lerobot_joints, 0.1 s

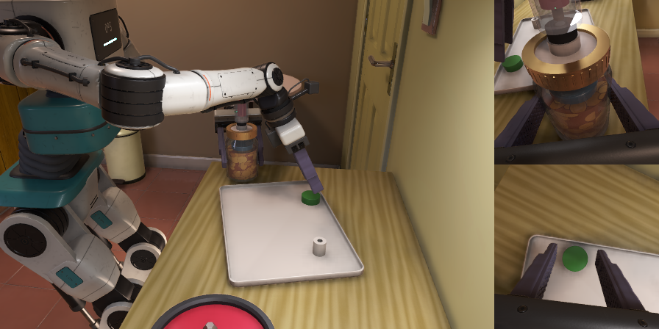R joints 84 39 -93 91 -115 66 51, 612 -184 59, 43 5 -90, 12 -99 0, 57. L joints 27 21 -36 97 80 -63 128, 456 -55 49, 8 -88 -47, -100 -9 0, 83. Torso joints 312. Camera 451 -967 481, 2 90 -44, 100 -2 -1
{"right_j1.pos": 83.8, "right_j2.pos": 39.0, "right_j3.pos": -92.8, "right_j4.pos": 90.9, "right_j5.pos": -115.0, "right_j6.pos": 65.8, "right_j7.pos": 50.9, "right_grip.pos": 45, "left_j1.pos": 26.8, "left_j2.pos": 21.3, "left_j3.pos": -35.9, "left_j4.pos": 97.2, "left_j5.pos": 79.7, "left_j6.pos": -63.3, "left_j7.pos": 128.1, "left_grip.pos": 65, "t1.pos": 312.3}

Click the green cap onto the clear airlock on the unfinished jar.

{"right_j1.pos": 83.3, "right_j2.pos": 39.0, "right_j3.pos": -92.9, "right_j4.pos": 90.8, "right_j5.pos": -115.4, "right_j6.pos": 65.4, "right_j7.pos": 51.1, "right_grip.pos": 45, "left_j1.pos": 26.8, "left_j2.pos": 21.3, "left_j3.pos": -35.9, "left_j4.pos": 97.1, "left_j5.pos": 79.8, "left_j6.pos": -63.3, "left_j7.pos": 128.0, "left_grip.pos": 64, "t1.pos": 312.2}
